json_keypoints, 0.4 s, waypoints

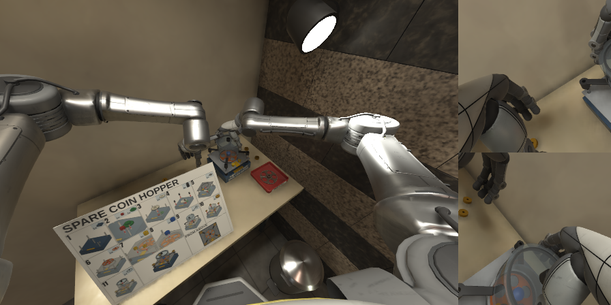R 686 -101 158, -2 -2 -100, 70 71 -3, 104, tips 9 -12 130, 26 114 132, 7 111 136, -11 112 131. L 610 58 164, 0 0 -100, -88 -48 0, 56, tips 12 -13 134, 25 -86 136, 6 -85 136, -11 -84 131. Base. Head -10 44. Camera 139 -15 648, 71 -12 -70, -17 -99 0
{"right": {"points": [688.5, -99.3, 278.2, 642.9, -145.4, 159.8, 729.4, -57.0, 156.7], "thumb": [8.7, -12.2, 130.3], "index": [26.0, 114.4, 131.9], "middle": [7.3, 111.0, 136.2], "ring": [-11.2, 112.3, 131.4]}, "left": {"points": [610.5, 57.8, 283.6, 577.1, 39.6, 163.6, 643.8, 76.5, 163.7], "thumb": [12.4, -13.1, 134.2], "index": [24.7, -86.1, 135.8], "middle": [6.2, -85.0, 135.6], "ring": [-11.3, -84.3, 131.4]}, "base": [0.0, 0.0, 0.000], "head": [-0.168, 0.768]}

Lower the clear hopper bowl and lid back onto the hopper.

{"right": {"points": [689.0, -99.3, 272.2, 646.9, -142.0, 153.6, 726.5, -60.5, 150.8], "thumb": [2.6, -2.3, 131.3], "index": [25.4, 102.6, 135.7], "middle": [7.5, 99.9, 137.3], "ring": [-11.0, 111.8, 131.5]}, "left": {"points": [610.4, 57.8, 283.7, 582.1, 42.4, 163.7, 638.5, 73.6, 163.7], "thumb": [13.7, -22.8, 133.8], "index": [24.7, -79.4, 135.3], "middle": [6.2, -80.5, 135.1], "ring": [-11.3, -81.8, 131.4]}, "base": [0.0, 0.1, 0.000], "head": [-0.169, 0.770]}
